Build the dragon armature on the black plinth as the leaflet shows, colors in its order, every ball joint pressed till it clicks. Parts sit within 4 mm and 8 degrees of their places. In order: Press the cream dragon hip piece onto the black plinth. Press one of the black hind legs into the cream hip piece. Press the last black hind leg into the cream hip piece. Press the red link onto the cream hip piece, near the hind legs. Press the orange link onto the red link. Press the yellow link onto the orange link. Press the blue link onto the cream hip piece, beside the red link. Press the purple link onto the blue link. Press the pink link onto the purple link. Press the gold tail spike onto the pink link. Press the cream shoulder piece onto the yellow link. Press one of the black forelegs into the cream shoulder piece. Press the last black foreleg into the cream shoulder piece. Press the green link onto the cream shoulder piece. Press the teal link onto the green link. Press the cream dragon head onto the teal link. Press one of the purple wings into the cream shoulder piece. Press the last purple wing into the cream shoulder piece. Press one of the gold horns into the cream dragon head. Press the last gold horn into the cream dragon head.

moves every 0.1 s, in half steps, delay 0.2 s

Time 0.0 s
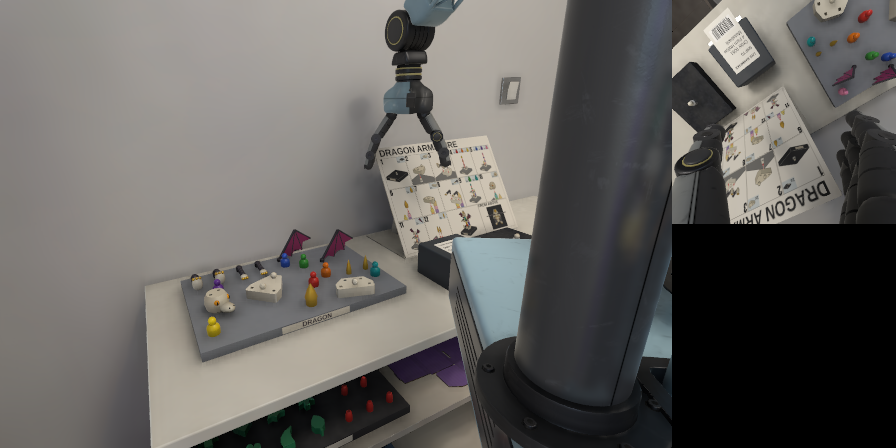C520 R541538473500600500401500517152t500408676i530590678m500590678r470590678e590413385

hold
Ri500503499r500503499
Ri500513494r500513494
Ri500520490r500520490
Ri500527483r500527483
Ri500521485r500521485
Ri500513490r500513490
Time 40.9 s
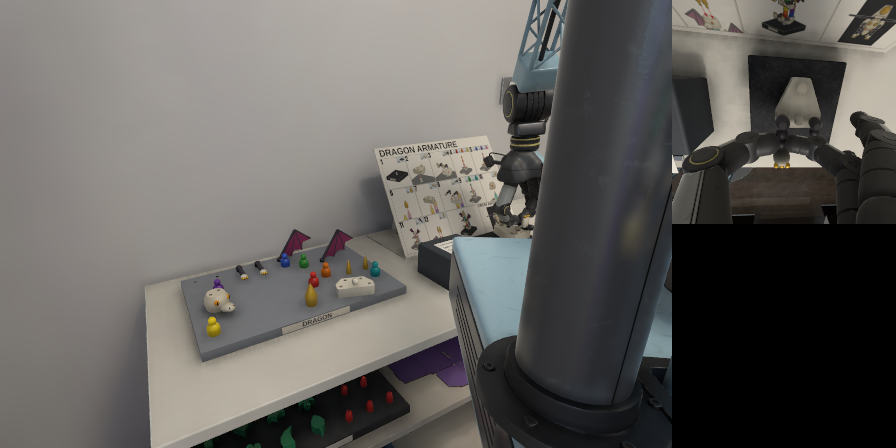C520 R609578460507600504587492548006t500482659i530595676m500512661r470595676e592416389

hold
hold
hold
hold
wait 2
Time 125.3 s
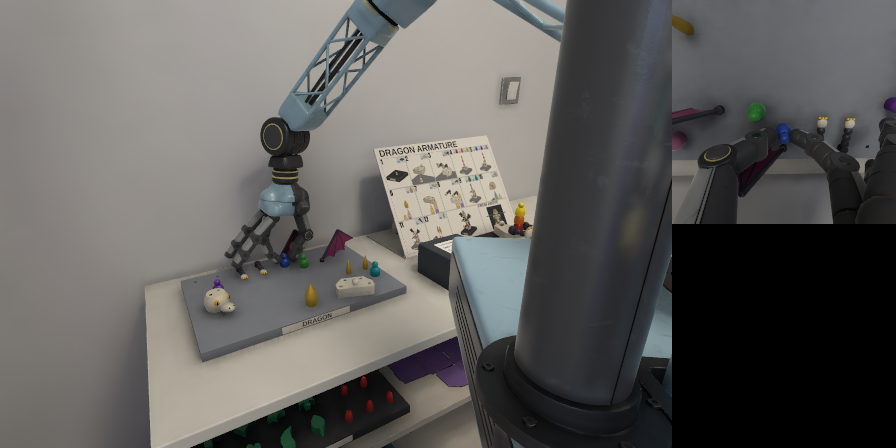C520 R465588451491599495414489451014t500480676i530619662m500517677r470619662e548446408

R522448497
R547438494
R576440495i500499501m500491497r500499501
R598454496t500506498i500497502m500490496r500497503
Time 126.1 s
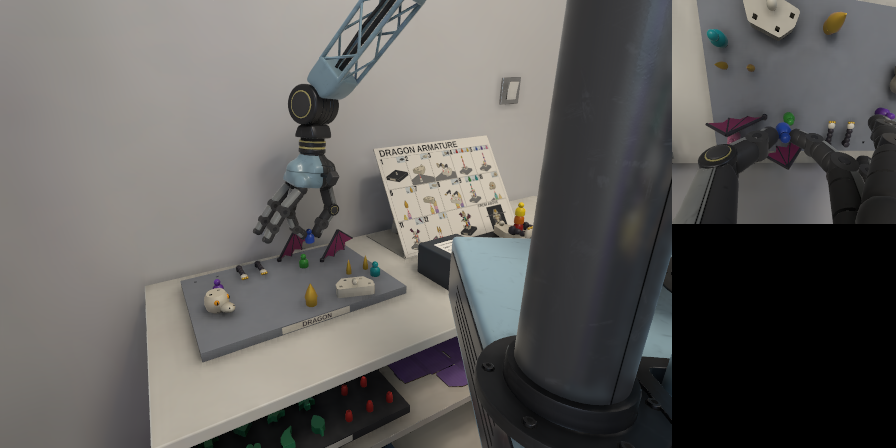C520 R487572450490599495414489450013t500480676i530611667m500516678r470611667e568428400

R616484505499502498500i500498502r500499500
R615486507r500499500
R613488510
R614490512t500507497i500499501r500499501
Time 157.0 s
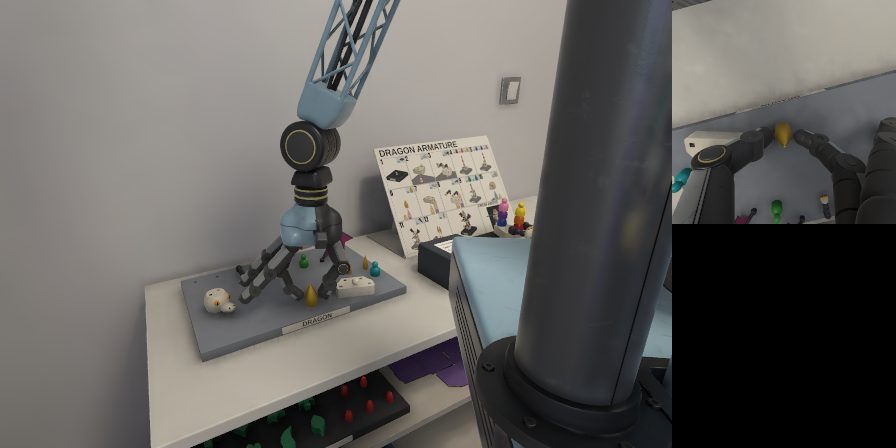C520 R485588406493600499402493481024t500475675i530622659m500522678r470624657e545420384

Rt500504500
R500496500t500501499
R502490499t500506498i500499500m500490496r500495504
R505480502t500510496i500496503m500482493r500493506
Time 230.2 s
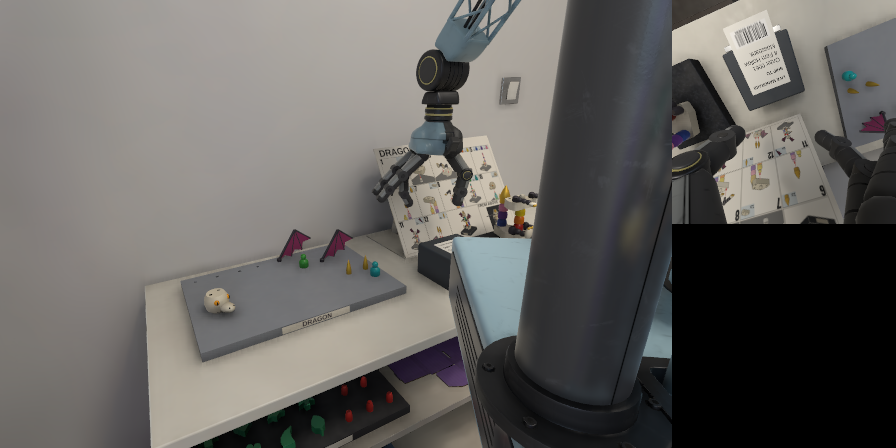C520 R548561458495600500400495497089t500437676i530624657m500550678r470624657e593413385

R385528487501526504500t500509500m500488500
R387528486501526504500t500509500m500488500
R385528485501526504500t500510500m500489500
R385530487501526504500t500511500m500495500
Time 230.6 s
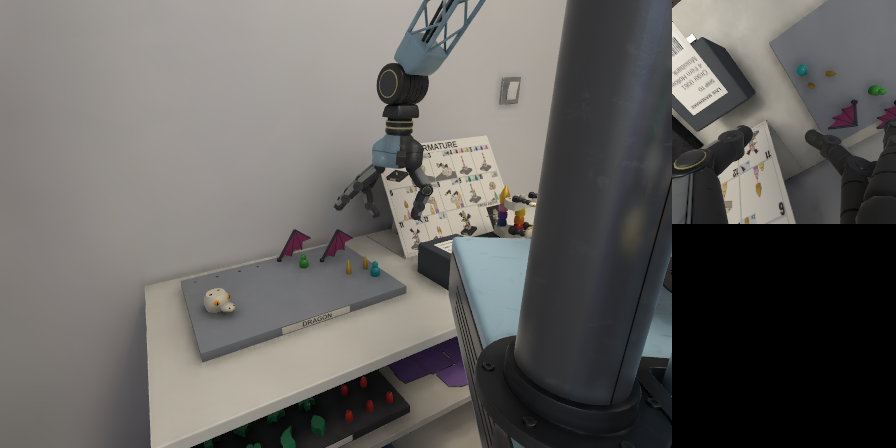C520 R525567455493600501402493517064t500448676i530624657m500535678r470624657e578417390

R385530487503524503500t500512500m500495500
R387532486503522501500t500512500
R390530487503522501500t500512500m500498500
R394530488501520504500t500501500m500498500
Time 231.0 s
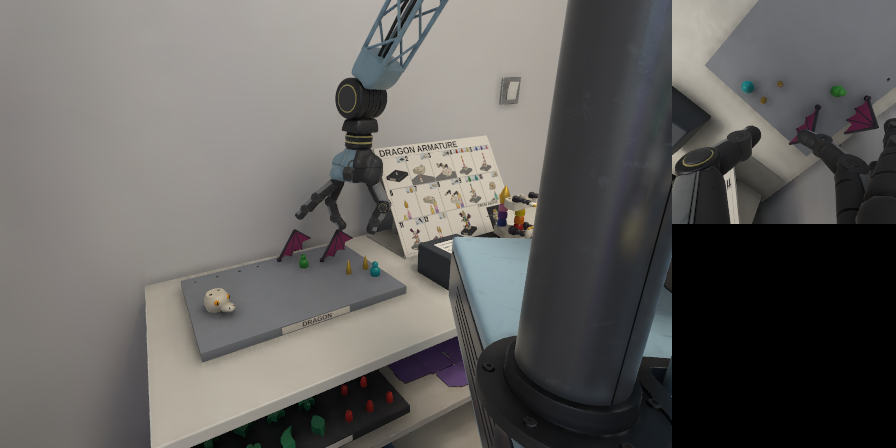C520 R502573452492600503406491534044t500460676i530624657m500527678r470624657e561422392

R403528489501516504500t500504499i500497503m500491498r500497503
R429524491501512502500t500503500i500501500m500501500r500501500
R451518494503506501500t500505500m500502500
R478510497t500505500m500504501r500501499
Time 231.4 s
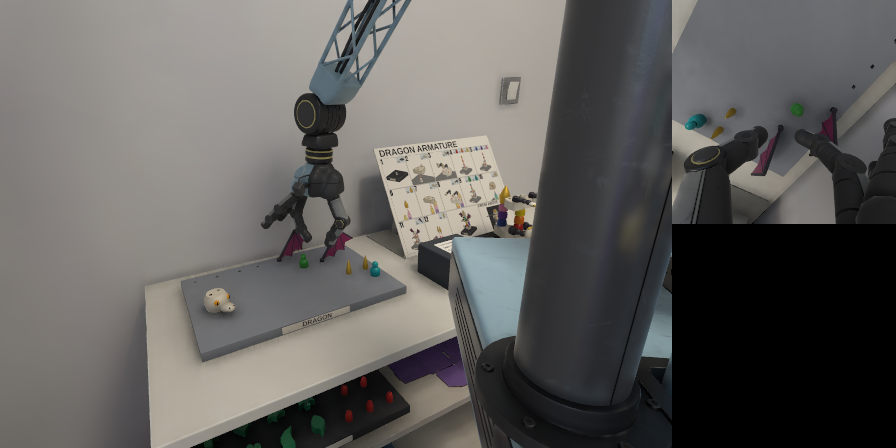C520 R482579449491600504412490546031t500467676i530624658m500521677r470624658e547428393

Rt500503499i500499501m500495499r500499501
R500498500501500502500t500501500i500501499m500501500r500501499
R500498500t500501500
hold
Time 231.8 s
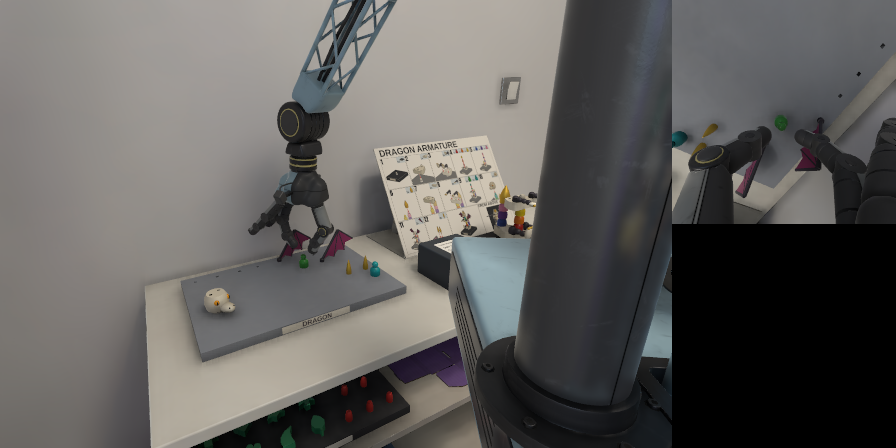C520 R477581449491599505413490548028t500472675i530623658m500522677r470623658e544429393

Ri500502498
hold
Rr500502498
hold
R500506500i500503497
R500518500
R502528499
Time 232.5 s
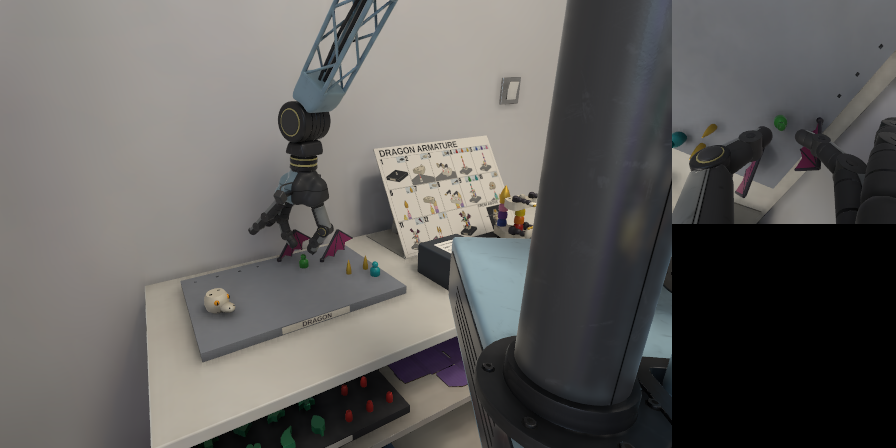C520 R477581449491599505413489548030t500472676i530623659m500525678r470623659e544429393

R501532497
R501528497t500503500i500502498m500497500r500502498
R499520498t500504500m500496500
R500514500t500504500m500496500
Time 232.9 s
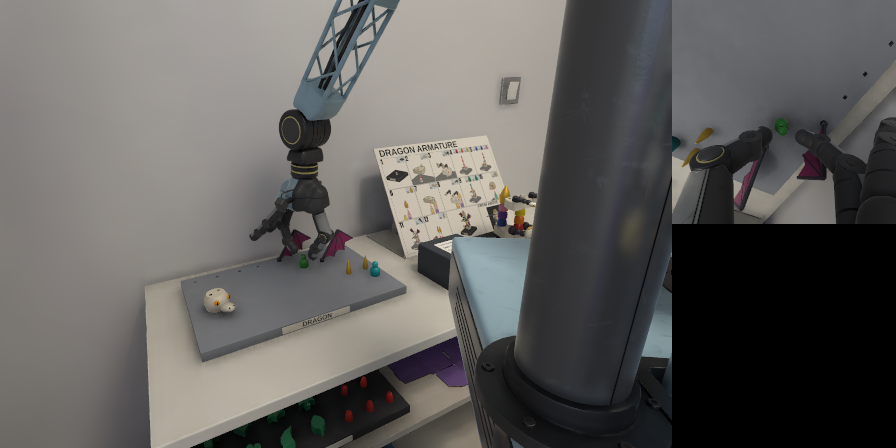C520 R477586448491599505413489548030t500472676i530622659m500525678r470623659e543432395

R500508500t500504500m500496500
Rt500504500m500496500
Rt500504500m500496500
R502500499t500504500m500496500
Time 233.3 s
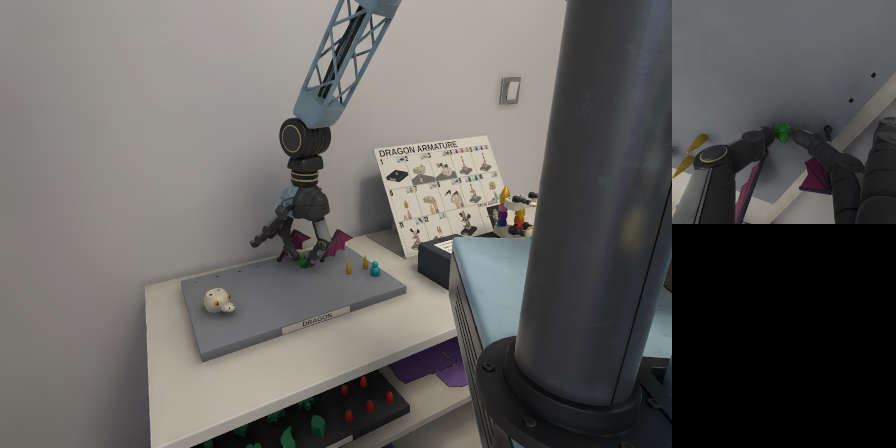C520 R477589448491599505413489548020t500477675i530621660m500520678r470622660e542433396

Rt500504500m500496500
R500498500t500501500m500497499
R500494500t500503498i500501499m500493497r500500499
R503484501t500505498i500499501m500491497r500499501
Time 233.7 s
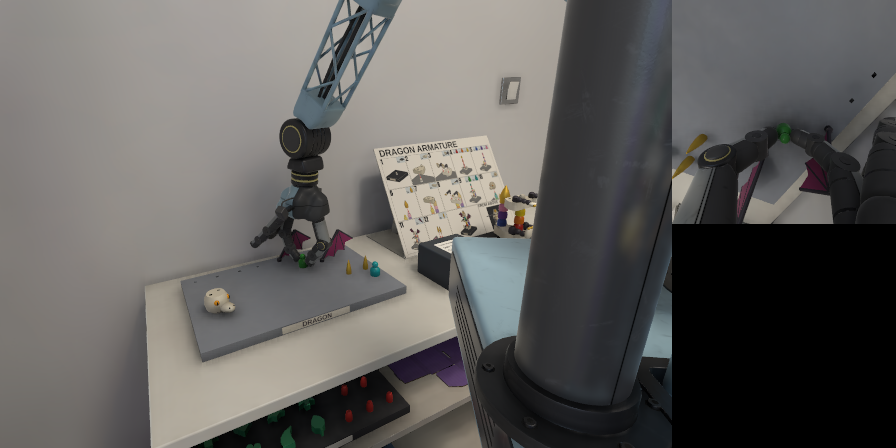C520 R477589448491599505413489548015t500480676i530621660m500518678r470622660e542433396

R504470501i500499501m500493498r500499501
R515452501500502500500i500499501
R533432503i500499501r500499500
R560422507500504500500r500499501
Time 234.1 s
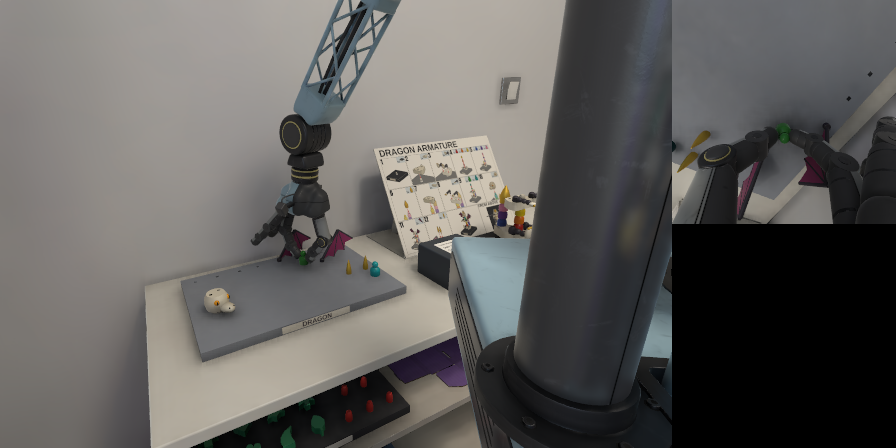C520 R478585449491599505413489548013t500480675i530620661m500516678r470619662e544430394

R584424509
R597434511498504501500r500497502
R604444513497506499500r500499501
R610452513497506499500
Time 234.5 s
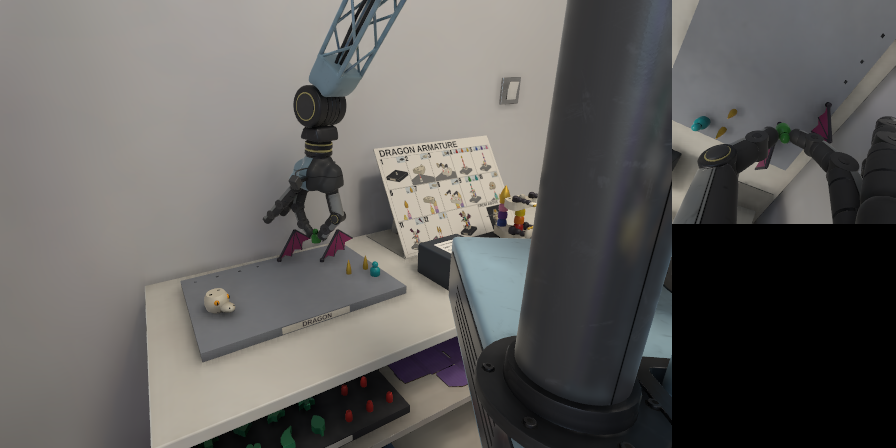C520 R490570450491599506414489550013t500480675i530619662m500517678r470619662e557419387

R612458512499506498500r500499501
R615462513500506500500r500500499
R615466513500506500500
R615468515499506498500
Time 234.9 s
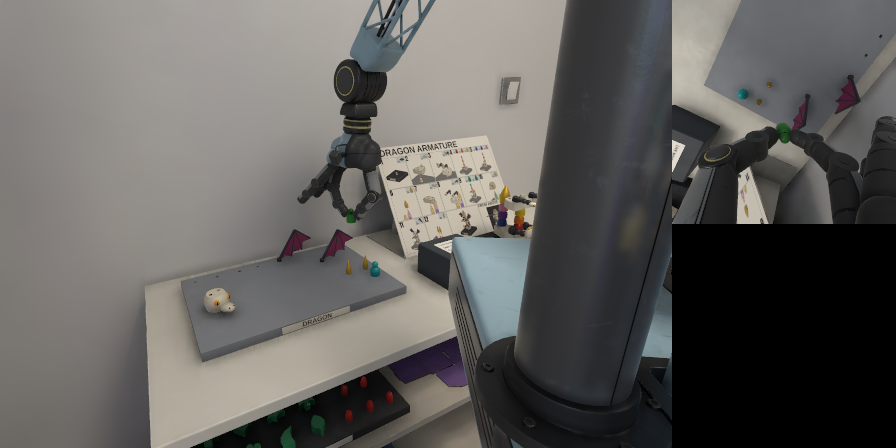C520 R512561453491599506416489553013t500480675i530619662m500517678r470617663e571411382

R617472513497506499500
R617474513497506499500
R619478514500506500500
R617478515500506500500
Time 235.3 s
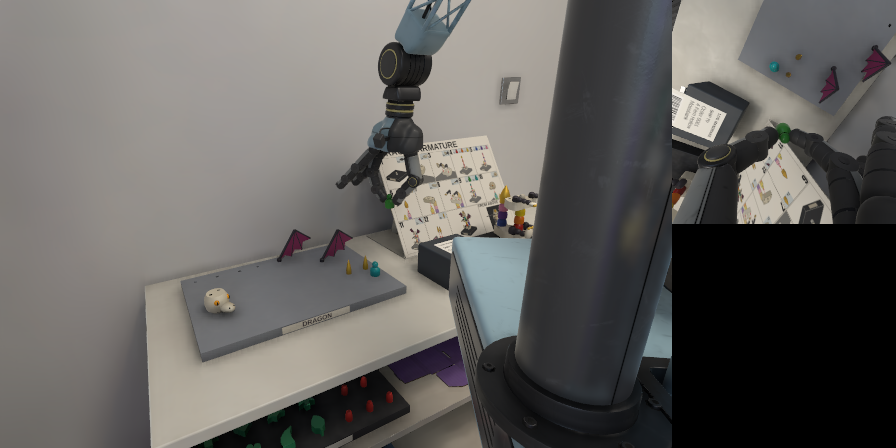C520 R535555456491599506418489557013t500480675i530619662m500517678r470613667e583407377

R617482513500506500500
R619482514499506498500
R618486512499506498500
R619488514499506498500
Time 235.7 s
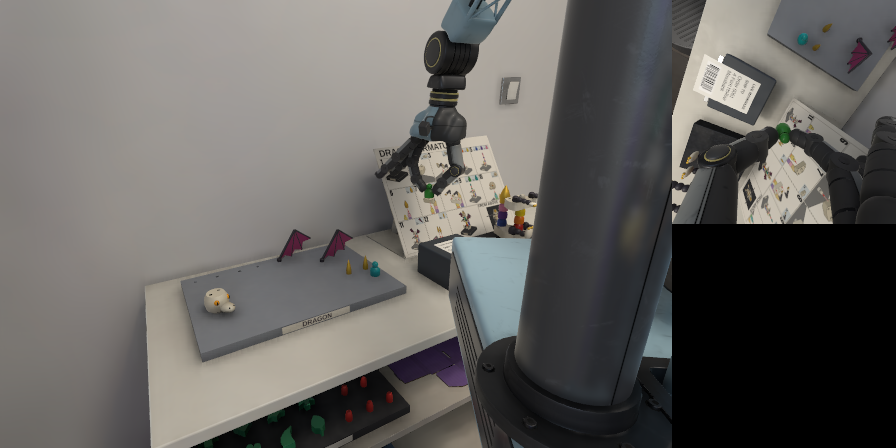C520 R559550460491599507421489560013t500480675i530619662m500517678r470613667e594405372

R619490514500506500500
R619492514500506500500
R618496512500506500500
R615500513499506498500
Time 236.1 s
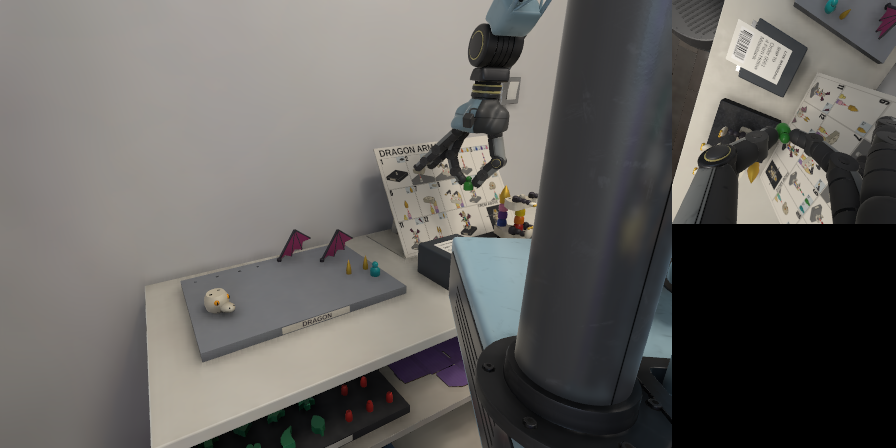C520 R583548463491599507423489563013t500480675i530619662m500517678r470613667e603405370

R608506513
R588512510499502498500
R561516506500502500500
R533516503
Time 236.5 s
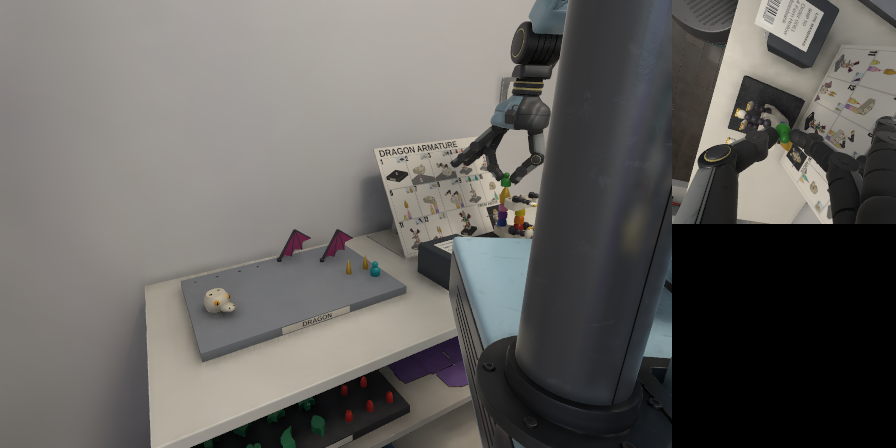C520 R605548466492599507425489566013t500480675i530619662m500517678r470613667e612407372

R513508502m500494498r500505496
Rt500505499i500499501m500493498
Rt500506498i500498502m500492497r500504497
Ri500497502m500490496r500503498
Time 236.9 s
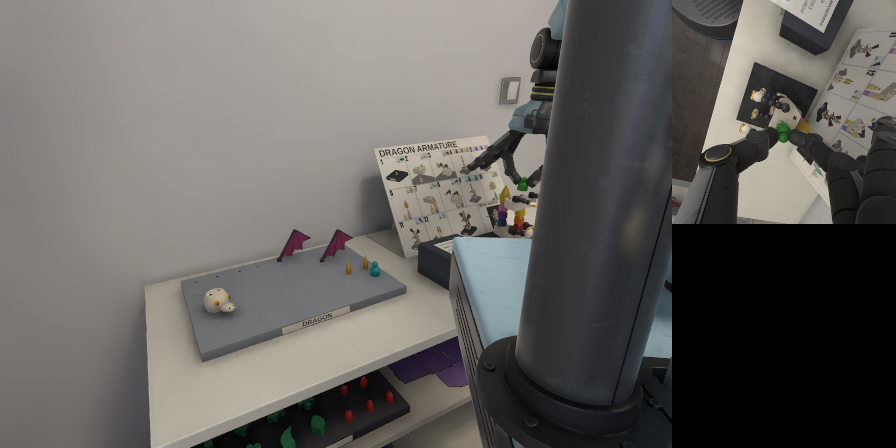C520 R612551467492599507426489566011t500481675i530619662m500515677r470613667e614409373

Rt500507498i500497502m500489496r500501499
Rt500508497i500497502m500488495
Rt500509497i500494504m500487495r500499501
Ri500493505m500486494r500496503
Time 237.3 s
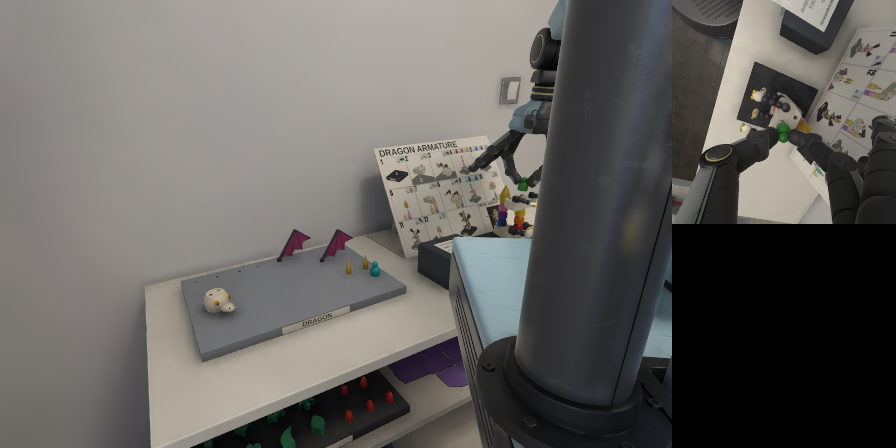C520 R611551467492599507426489566010t500482675i530615665m500515677r470614666e614408373

Rt500510496i500493504m500485493
R502508499501500497500t500511496i500496502m500483493r500499501
R501516497501500496500m500482493r500501499
R501520497t500512495i500499500m500481492r500502498
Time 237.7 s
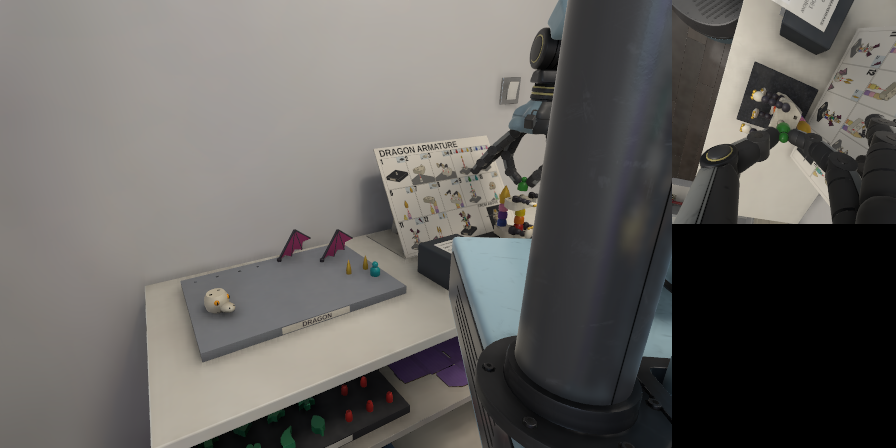C520 R611551467492599507426489566009t500482675i530607670m500514677r470611668e614408373

R500520500499502498500t500513495m500480491r500501499
R500520500t500514494i500499501m500479490r500498501
R498520501i500499501m500478490r500495503
R500520500t500515494i500498501m500477489r500495503
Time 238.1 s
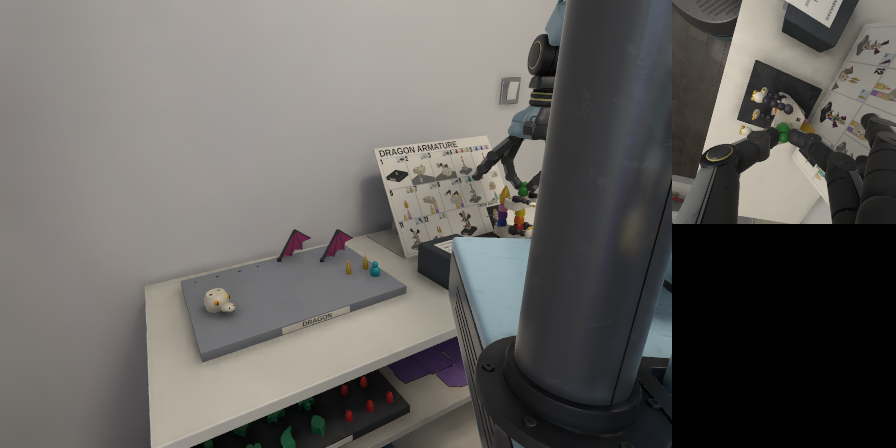C520 R612555466494600507426491567008t500483675i530605670m500514677r470613667e613410375

R502522499t500515494i500498501m500476489r500495503
R500528500t500516493i500498501m500475488r500495503
R500532500i500498501m500474488r500495503
Rt500512496i500499501m500480492
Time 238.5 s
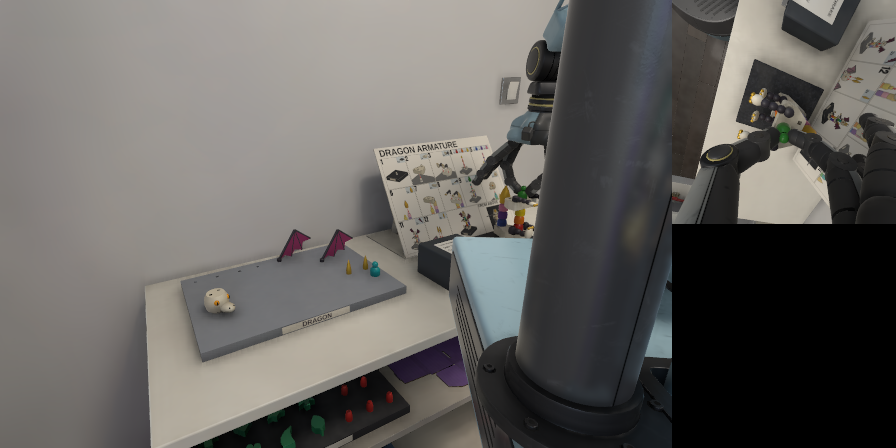C520 R612557466494600507426491567007t500484674i530604672m500514677r470607670e613410376

Rt500508498i500501499m500485495r500500499
Rt500504500i500504498m500490498r500504498
Rt500502500i500508496m500493499r500508495
Ri500509495r500508495
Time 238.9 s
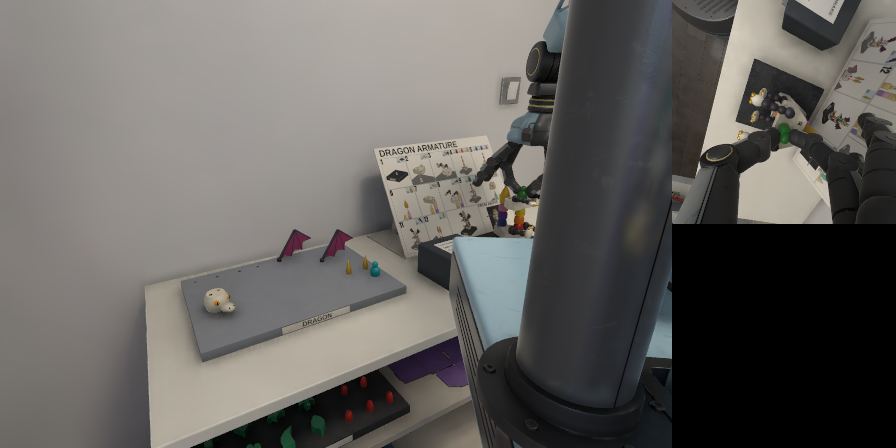C520 R612557466495600508426491567008t500484674i530603672m500515676r470603672e613411376

R500524500i500507495r500507495
R500514500
R500506500t500501500i500501499m500496499r500501500
R500504500t500501500i500497502m500499500r500497502
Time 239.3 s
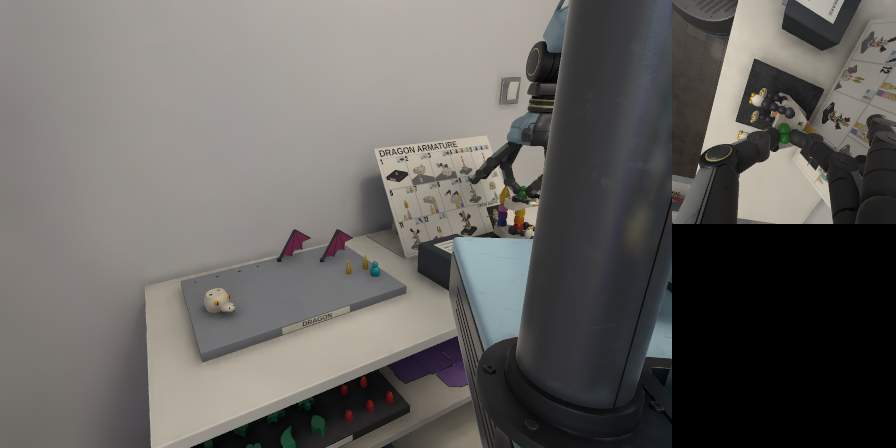C520 R612557466495600507426491567008t500484674i530613666m500515677r470613666e613410376

R500504500t500500499m500500499
R500502500t500499500i500498502m500501500
R500492500
R500476500t500498500m500501500
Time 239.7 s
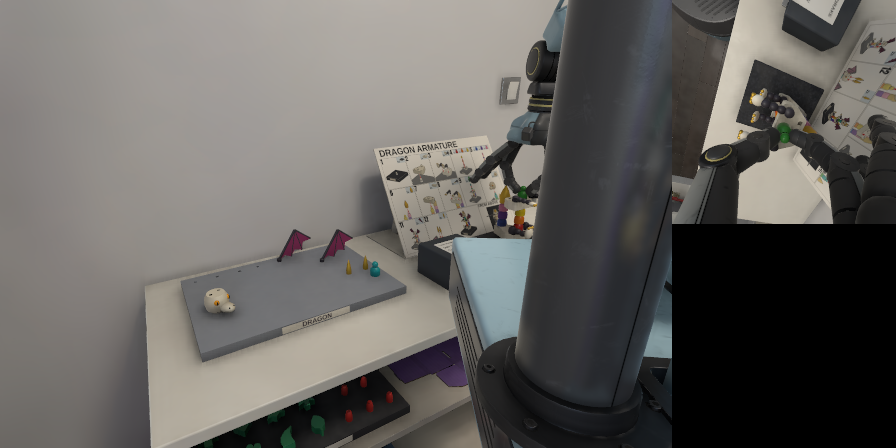C520 R612557466494600507426491567011t500483674i530611667m500517677r470610668e613410376

R484464495500498500500t500496500m500503500
R452460485500494500500t500493501i500505497m500506500r500505497
R420474477500490500500t500493502i500509493m500506501r500510493
R401492471500486500500t500494502i500510492m500505501r500511492
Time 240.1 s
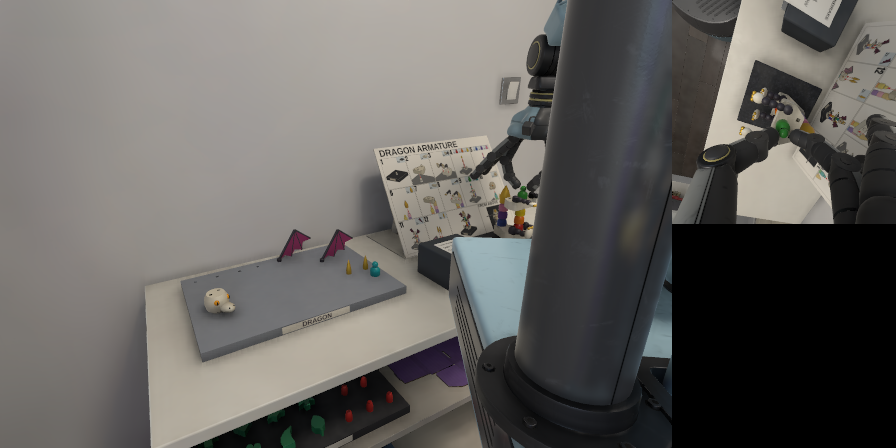C520 R610552466494600507425491566016t500480674i530611668m500519677r470610668e611407372

R393512467500484500500t500496501i500508493r500508493
R393522465501482502500i500505495r500505496
R391528466499482503500i500503497m500501500r500503497
R393532467499482503500i500502498
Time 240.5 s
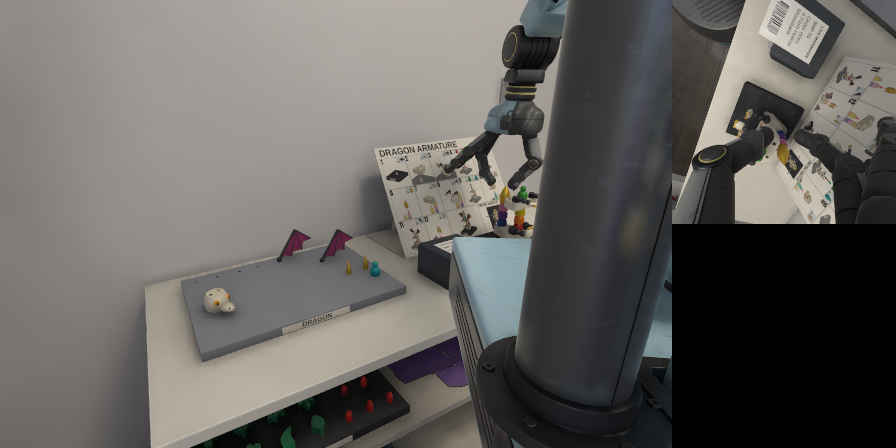C520 R590551459494600507419491558028t500473676i530622659m500524678r470622659e603404369

R393536467498482501500
R395538466501480502500i500501499r500505496
R395540466501480502500r500505496
R398540467501480502500
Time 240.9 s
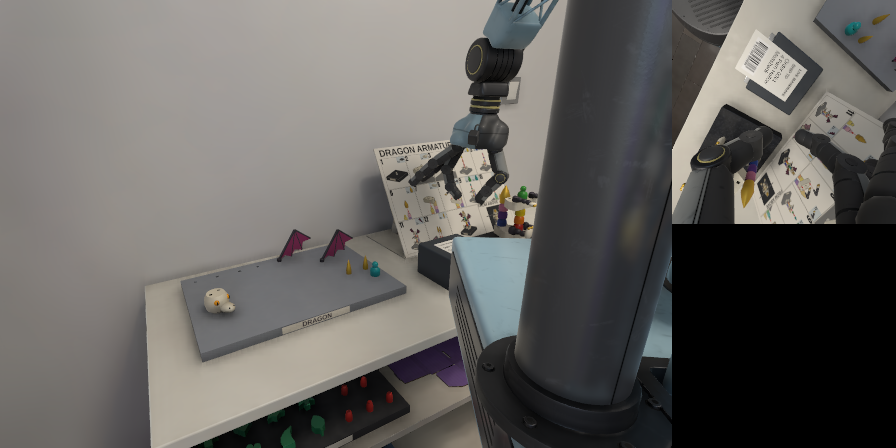C520 R569558452493600505413491548029t500473676i530624657m500525678r470620661e596405373

R398542467498482501500
R396544468499482503500
R398546467501482502500
R400546469501482502500
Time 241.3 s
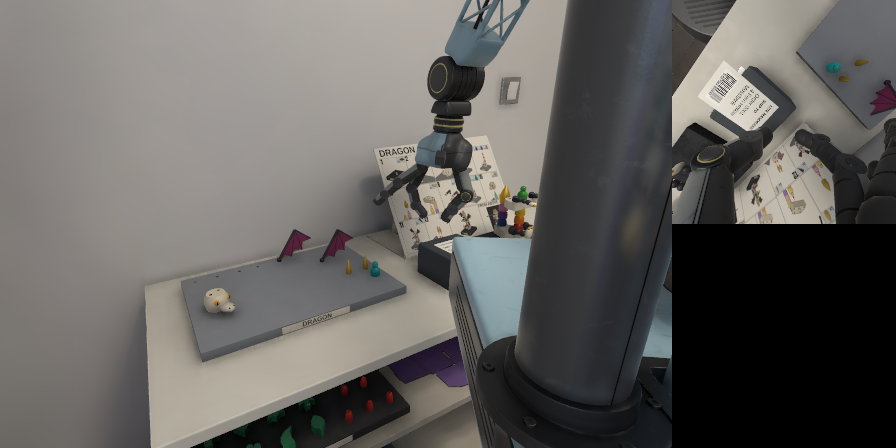C520 R548566445491600504407491536029t500473676i530624657m500525678r470625657e588408379

R402544468500484500500
R410544472501486502500
R426538477501490502500
R448530484
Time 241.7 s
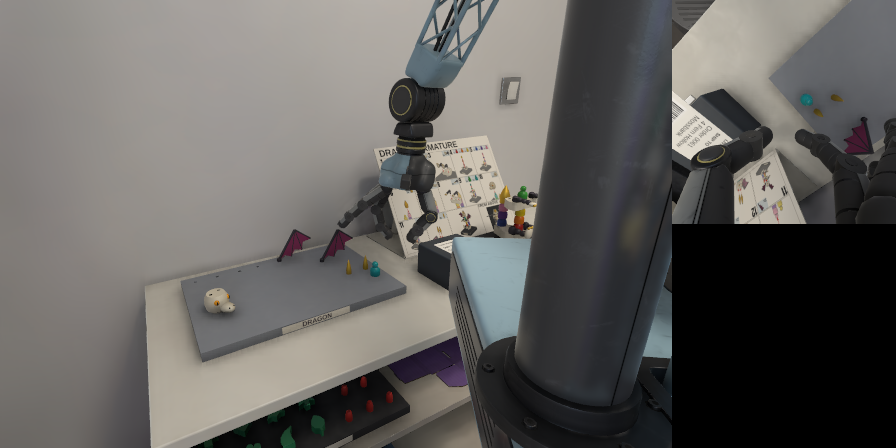C520 R528575438491600503403490524029t500473676i530624657m500525678r470625657e576413385

R470518491500498500500
R488508496
hold
R502500499
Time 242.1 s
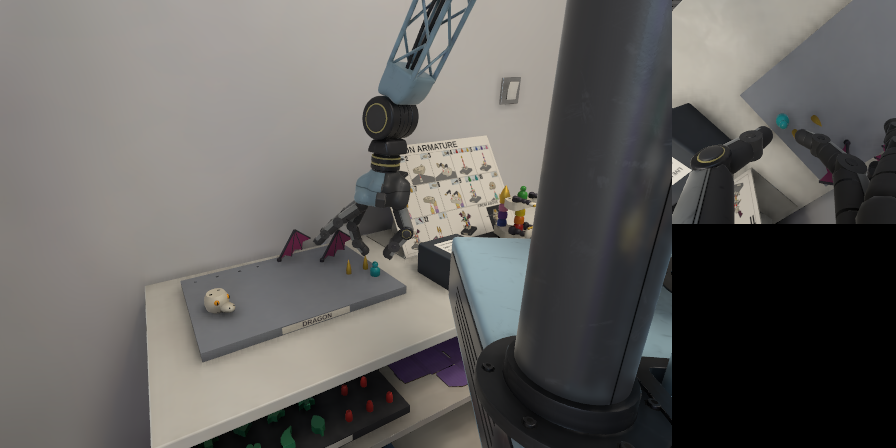C520 R518581435490600502403490521029t500473676i530624657m500525678r470625657e570416387

hold
hold
R501512497
R501524497
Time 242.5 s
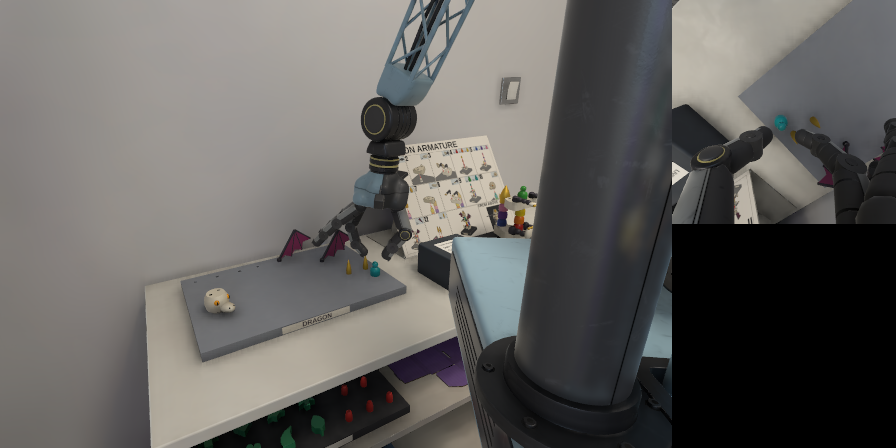C520 R519581435490599503403490521029t500473676i530624657m500525678r470625657e570416387

R499530498
R500528500t500502500m500499500
R502522499t500505500m500495500
R502518499
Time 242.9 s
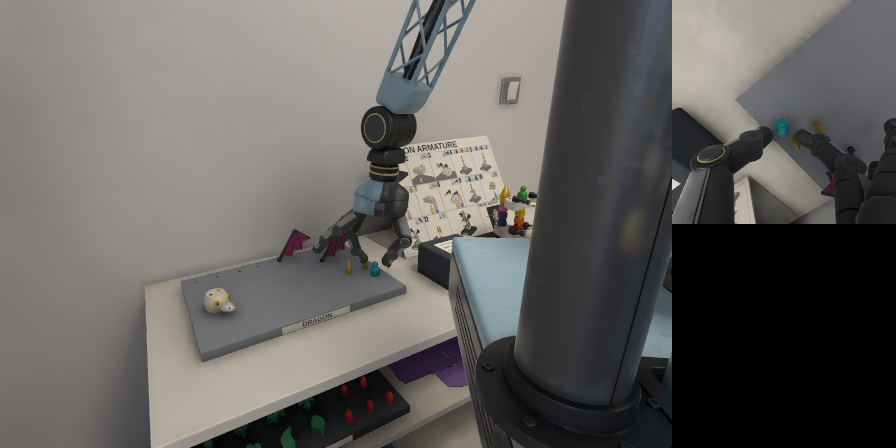C520 R518586435490599502403490521029t500473676i530624657m500525678r470625657e568419390

R500512500t500505500m500495500
Rt500505500m500495500
R500502500t500505500m500495500
Rt500505500m500495500
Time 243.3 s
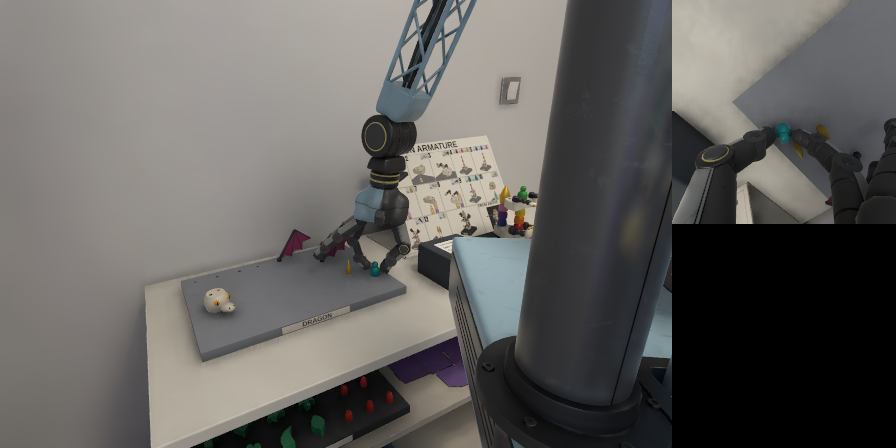C520 R519589435490599502403490521017t500479676i530624657m500519678r470625657e567420392

Rt500502499i500500501m500497499
Rt500504498i500498503m500493497r500497502
R500496500i500495505r500496504
R500490500t500506498m500492497r500494505
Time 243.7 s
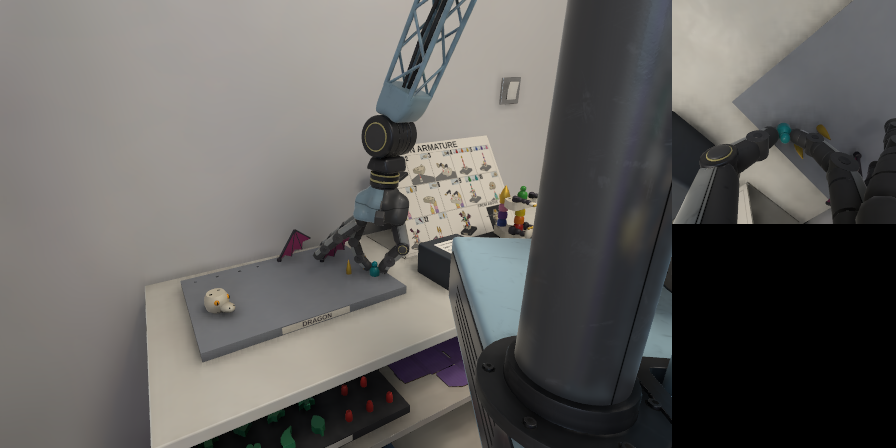C520 R519589435490599503403490521013t500481676i530625657m500517678r470624658e567420392

R503478501i500496503r500493506
R509464501r500495504
R529446509r500497502
R552432516i500496503
